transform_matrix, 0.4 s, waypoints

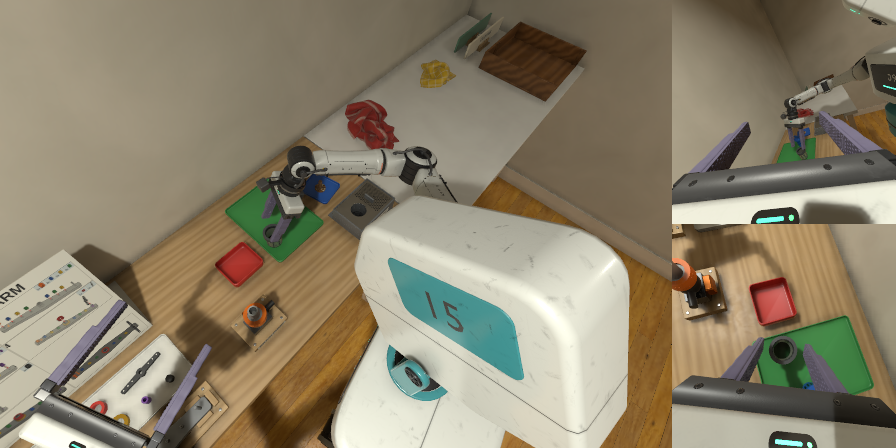R 544 -205 99, 24 33 -91, 81 -58 0, 73. L 420 163 435, 15 -99 -7, -94 -12 -33, 128. Base. Camera 155 143 961, 23 -46 -86, -86 -51 4
right matrix: 0.533 0.811 0.240 0.544 0.739 -0.585 0.334 -0.205 0.411 -0.001 -0.912 0.099; gripper: 0.073
left matrix: -0.312 -0.938 0.152 0.420 -0.115 -0.122 -0.986 0.163 0.943 -0.325 -0.070 0.435; gripper: 0.128
base: 0.000 0.000 0.000

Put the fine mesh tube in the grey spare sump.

right matrix: 0.535 0.810 0.241 0.544 0.738 -0.587 0.334 -0.206 0.411 -0.001 -0.912 0.069
